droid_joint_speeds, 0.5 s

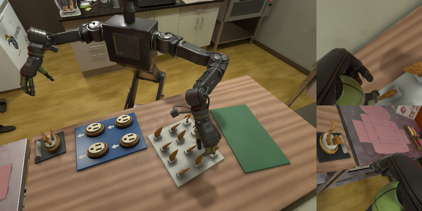R joints 77 57 -52 115 -117 96 -129, 493 -267 197, 1 0 -100, 100 -8 1, 96, tips 15 -12 123, 21 106 124, 4 106 125, -13 107 122, -28 104 102. L joints 87 72 -83 89 50 -72 64, 549 524 121, 10 8 -99, -73 -67 -12, 9, tips 15 -30 124, 15 -64 125, 6 -44 75, -10 -40 66, -22 -39 60. Torso joints 376. Base. Camera 912 444 728, -65 -19 -73, -30 95 2

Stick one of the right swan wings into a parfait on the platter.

[0.00, 0.00, 0.00, 0.00, 0.00, 0.00, 0.00, 0.00, 0.000, 0.000, 0.000, 0.000, 0.000, 0.000, 0.000, 0.000, 0.000, 0.000, 0.000, 0.000, 0.000, 0.000, 0.000, -0.04, -0.03, -0.01, -0.01, -0.07, -0.04, 0.15, 0.91, 0.000, 0.000, 0.000, 0.000, 0.000, 0.000, 0.000, 0.000, 0.000, 0.000, 0.000, 0.000, 0.000, 0.000, 0.000, 0.000, 0.000, 0.000, 0.000]
